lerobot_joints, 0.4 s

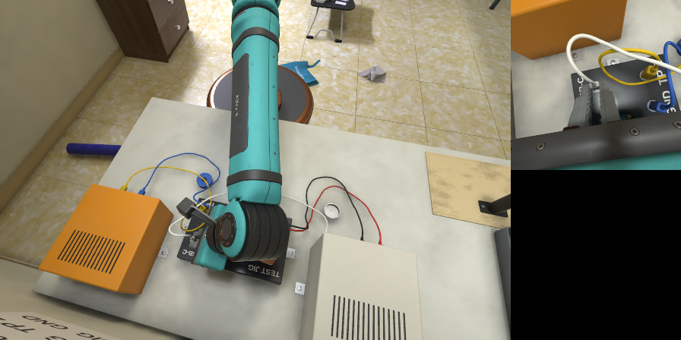R joints -14 28 76 -34 85 -71, 904 76 66, 1 -58 -82, -100 -2 0, 12. Camera 998 235 607, -48 -13 -87, -25 97 -1
{"j1.pos": -13.7, "j2.pos": 27.9, "j3.pos": 76.2, "j4.pos": -34.5, "j5.pos": 85.3, "j6.pos": -71.5, "grip.pos": 11}

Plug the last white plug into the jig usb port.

{"j1.pos": -13.7, "j2.pos": 28.3, "j3.pos": 76.9, "j4.pos": -34.3, "j5.pos": 84.5, "j6.pos": -71.0, "grip.pos": 0}
